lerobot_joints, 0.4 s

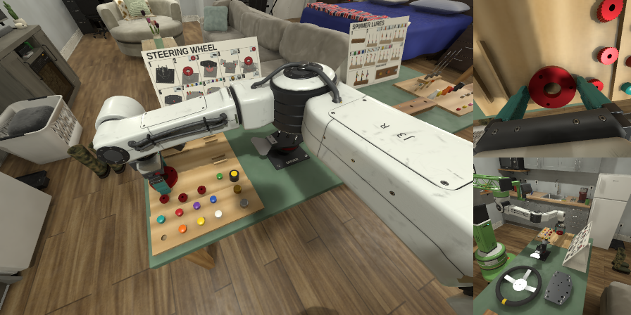R joints 10 86 -99 92 85 -81 -8, 846 279 14, 0 0 -100, -100 0 0, 94. Torso joints 383. Base. Camera 512 166 442, 58 -24 -78, -39 -92 0
{"j1.pos": 10.2, "j2.pos": 85.7, "j3.pos": -99.4, "j4.pos": 91.7, "j5.pos": 85.2, "j6.pos": -80.7, "j7.pos": -7.8, "grip.pos": 100, "t1.pos": 382.9, "forward.pos": 0.0, "left.pos": 0.0, "turn_left.pos": 0.0}

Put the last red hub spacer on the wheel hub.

{"j1.pos": 10.2, "j2.pos": 85.8, "j3.pos": -99.3, "j4.pos": 91.7, "j5.pos": 85.3, "j6.pos": -80.8, "j7.pos": -7.8, "grip.pos": 80, "t1.pos": 383.0, "forward.pos": 0.2, "left.pos": -0.2, "turn_left.pos": 0.0}
